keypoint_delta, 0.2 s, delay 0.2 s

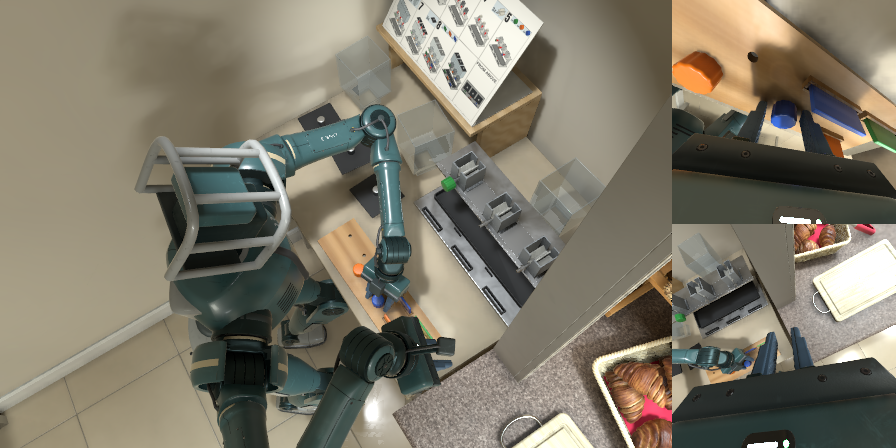R 77 949 192, 56 82 14, 26 -1 -96, 20. L -36 1365 420, -22 94 -27, 77 0 -63, 47. Base. Camera 1392, -10 90 42, 99 11 0

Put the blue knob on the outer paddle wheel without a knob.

R500500500 L499504499470500525531500474 B500500500
